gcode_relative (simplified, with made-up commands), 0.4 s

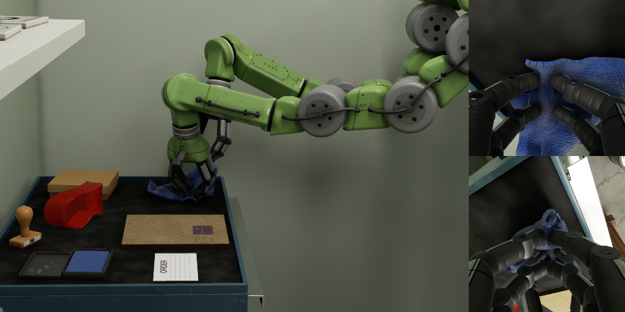R 607 -129 84, 12 32 -94, -94 35 -1, 0, tips 19 -8 146, 18 7 147, -18 5 146, -18 -4 147. L 631 -44 23, -8 -33 -94, 97 -24 1, 10, tips 18 11 147, 18 -15 146, -18 -13 147, -18 14 147. Camera 483 1643 518, 3 -97 -24, -100 -4 2

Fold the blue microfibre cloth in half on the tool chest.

T2 G91 G1 X0.0 Y0.0 Z0.0 A0.0 B0.0 C0.0 S0.0
T2 M100 (thumb) -0.1 -6.9 -0.3
T2 M100 (index) 0.0 5.0 0.1
T2 M100 (middle) 0.0 6.9 -0.3
T2 M100 (ring) 0.0 -5.5 0.2
